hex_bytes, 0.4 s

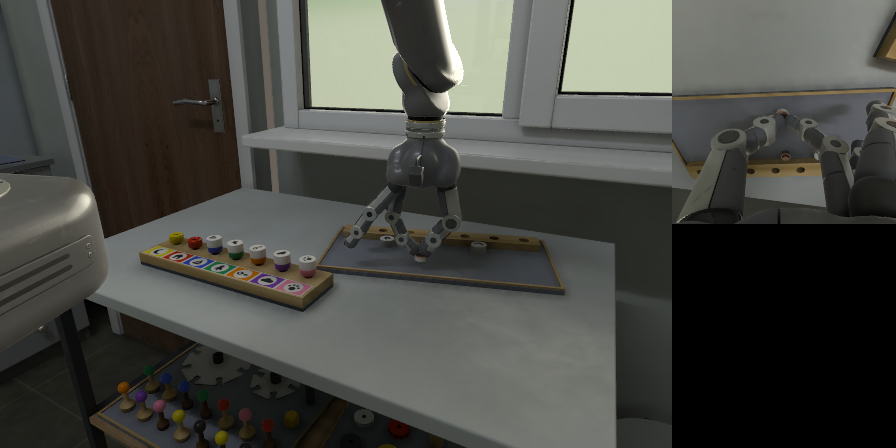R 134 294 693, 0 100 0, -94 0 34, 0, tips 0 -11 176, 30 111 168, 0 10 178, -30 111 168. Base. Camera 351, -1 35 94, 100 2 0

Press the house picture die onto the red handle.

8C5CBE73A800800800FFF800800800800788848800800800800788848800800800
